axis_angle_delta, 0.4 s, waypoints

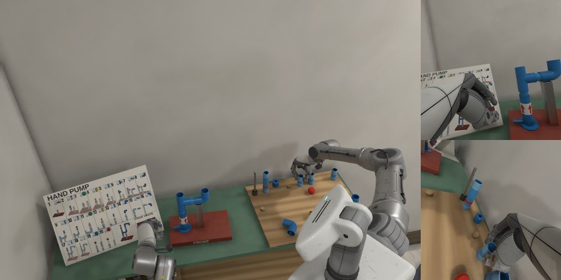R 676 -610 64, 0 1 -100, 96 27 0, 19, tips 15 32 134, 26 66 136, 7 67 135, -11 43 69. L 767 102 139, 37 -58 -73, -86 9 -51, 12, tips 16 -37 134, 26 -64 135, 6 -65 135, -11 -44 71. Base. Camera -209 504 1300, 67 -46 -58, -60 -80 -6

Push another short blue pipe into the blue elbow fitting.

right position: 0.0 0.0 1.6; gripper: 0.3; thumb: 0.2 2.2 -0.7; index: -0.2 -1.3 -0.4; middle: -0.1 -1.1 -0.4; ring: 0.0 0.0 -0.5
left gripper: 1.2; thumb: 0.0 0.0 0.0; index: 0.0 0.0 0.0; middle: 0.0 0.0 0.0; ring: 0.0 0.0 -0.1
base: 0.0 0.0 0.0
